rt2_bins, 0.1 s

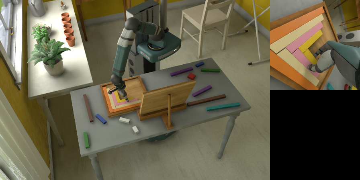R 203 -399 798, 50 14 -85, -83 36 -43, 19, tips 15 22 124, 15 70 125, 7 42 72. Base. Camera 1312 -1060 2216, -58 39 -72, 60 80 -5

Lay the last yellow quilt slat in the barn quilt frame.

0 128 128 128 128 128 128 203 128 128 128 128 128 128 128 129 129 128 128 128
